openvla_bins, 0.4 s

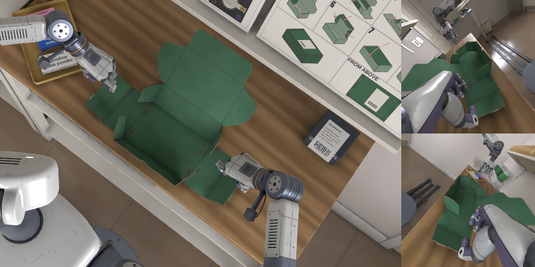R 85 125 1466, -15 27 95, -75 -66 7, 18, tips 17 24 106, 17 70 107, 6 44 74, -10 40 66, -21 39 59. L -286 -143 1533, 2 39 92, -85 -48 22, 25, tips 17 -20 112, 16 -77 116, 6 -43 83, -10 -39 70, -21 -38 61. Base. Camera 2385, 7 -34 -94

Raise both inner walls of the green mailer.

128 128 128 128 128 128 48 128 128 128 128 128 128 128 128 128 128 128 128 128 128 128 128 128 128 128 128 128 255 126 147 131 132 113 130 127 87 150 127 80 162 122 79 159 128 128 128
